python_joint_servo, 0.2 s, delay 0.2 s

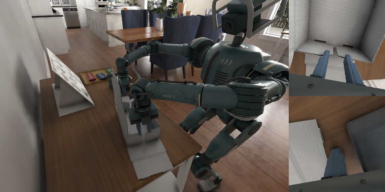R joints 87 48 -94 82 91 -82 32, 527 -284 12, 0 4 -100, 4 -100 -4, 0. L joints 105 24 -112 75 112 -82 -45, 528 131 78, -8 -1 -100, -100 2 8, 31. Torso joints 250. Base. Camera 681 558 551, -28 -79 -55, -95 32 2
right.servo_j([1.517, 0.834, -1.637, 1.437, 1.581, -1.439, 0.562])
right.gripper.move(0.000)
left.servo_j([1.839, 0.414, -1.953, 1.316, 1.947, -1.430, -0.779])
left.gripper.move(0.031)
torso.move(0.250)
base.move(0.000, 0.000, 0.000)

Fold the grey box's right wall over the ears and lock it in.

right.servo_j([1.529, 0.793, -1.661, 1.433, 1.592, -1.429, 0.599])
left.servo_j([1.816, 0.407, -1.963, 1.301, 1.940, -1.417, -0.788])
left.gripper.move(0.034)
